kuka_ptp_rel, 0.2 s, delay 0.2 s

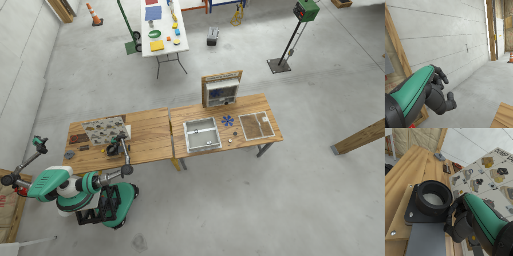R joints 74 81 -52 96 125 -81 -50, 474 -333 66, -13 15 -98, 41 91 8, 0, tips 17 36 105, 19 54 107, 7 44 70, -10 40 62, -21 40 56. L joints 149 62 -116 119 39 -92 114, 598 322 269, 67 18 -72, -38 -75 -54, 13, tips 17 -27 106, 17 -66 108, 6 -43 74, -9 -40 67, -21 -39 60. Torso joints 154. Base. Camera -327 -1144 1757, 45 -1 -89, -16 -99 -7

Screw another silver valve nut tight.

R: PTP_REL {A1 -0.95, A2 3.23, A3 -0.21, A4 3.52, A5 -1.02, A6 5.45, A7 5.74}
R: SET_middle({middle_x 0.0, middle_y 0.0, middle_z -1.6})
R: SET_ring({ring_x 0.1, ring_y 0.8, ring_z -1.4})
R: SET_little({little_x -0.1, little_y 1.0, little_z -1.8})
L: PTP_REL {A1 -0.04, A2 -0.10, A3 0.00, A4 -0.08, A5 0.01, A6 0.01, A7 0.02}
L: GRIP(12.5)
